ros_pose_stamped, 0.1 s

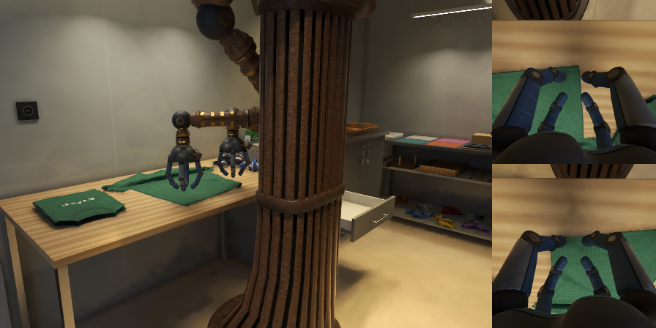R 378 -120 894, 0 0 -100, 71 71 0, 49, tips 0 -34 179, 34 0 179, 0 34 179, -34 0 179. L 370 183 893, 0 0 -100, -70 71 0, 48, tips 0 34 179, 34 0 179, 0 -34 179, -34 0 179. Base. Camera -834 1048 1319, 68 -70 -22, -72 -69 0
right_pose: {position: {x: 0.3780, y: -0.1202, z: 0.8937}, orientation: {x: 0.383, y: 0.924, z: -0.002, w: 0.000}}
right_gripper: {position: 0.0487}
right_thumb: {thumb_x: 0.0000, thumb_y: -0.0341, thumb_z: 0.1788}
right_index: {index_x: 0.0342, index_y: 0.0000, index_z: 0.1790}
right_middle: {middle_x: -0.0001, middle_y: 0.0342, middle_z: 0.1791}
right_ring: {ring_x: -0.0342, ring_y: 0.0001, ring_z: 0.1790}
left_pose: {position: {x: 0.3697, y: 0.1828, z: 0.8935}, orientation: {x: 0.381, y: -0.925, z: 0.001, w: 0.002}}
left_gripper: {position: 0.0484}
left_thumb: {thumb_x: 0.0000, thumb_y: 0.0341, thumb_z: 0.1791}
left_index: {index_x: 0.0341, index_y: -0.0001, index_z: 0.1790}
left_middle: {middle_x: -0.0001, middle_y: -0.0339, middle_z: 0.1794}
left_ring: {ring_x: -0.0342, ring_y: 0.0001, ring_z: 0.1793}
base: {forward: 0.0000, left: 0.0000, turn_left: 0.000}

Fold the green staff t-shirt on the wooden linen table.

right_pose: {position: {x: 0.3895, y: -0.1077, z: 0.8737}, orientation: {x: 0.383, y: 0.924, z: -0.001, w: 0.001}}
right_gripper: {position: 0.0462}
right_thumb: {thumb_x: 0.0000, thumb_y: -0.0340, thumb_z: 0.1788}
right_index: {index_x: 0.0334, index_y: 0.0000, index_z: 0.1790}
right_middle: {middle_x: -0.0001, middle_y: 0.0336, middle_z: 0.1790}
left_pose: {position: {x: 0.3710, y: 0.1789, z: 0.8737}, orientation: {x: 0.381, y: -0.925, z: 0.000, w: 0.000}}
left_gripper: {position: 0.0466}
left_thumb: {thumb_x: 0.0000, thumb_y: 0.0332, thumb_z: 0.1791}
left_index: {index_x: 0.0342, index_y: -0.0001, index_z: 0.1790}
left_middle: {middle_x: -0.0001, middle_y: -0.0336, middle_z: 0.1794}
left_ring: {ring_x: -0.0336, ring_y: 0.0001, ring_z: 0.1793}
base: {forward: 0.0001, left: 0.0000, turn_left: 0.000}
